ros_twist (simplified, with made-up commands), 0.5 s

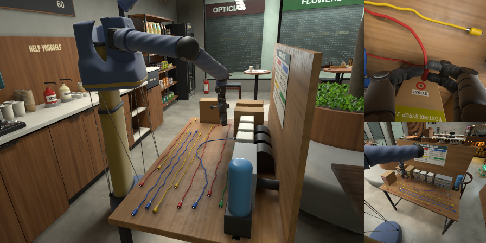R 758 -250 65, 9 -3 -100, 11 99 -2, 6, tips 0 -15 157, 15 13 160, -15 14 160. Base. Camera 543 -1743 637, -5 94 -34, 100 4 -5

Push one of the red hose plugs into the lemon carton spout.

twist: {linear: {x: 0.037, y: -0.009, z: -0.037}, angular: {x: 0.00, y: 0.00, z: -0.01}}
gripper: {position: 0.000}
thumb: {thumb_x: 0.000, thumb_y: 0.000, thumb_z: 0.000}
index: {index_x: 0.000, index_y: 0.000, index_z: 0.000}
middle: {middle_x: 0.000, middle_y: 0.000, middle_z: 0.000}
cmd_vel: {linear: {x: 0.000, y: 0.000}, angular: {z: 0.000}}
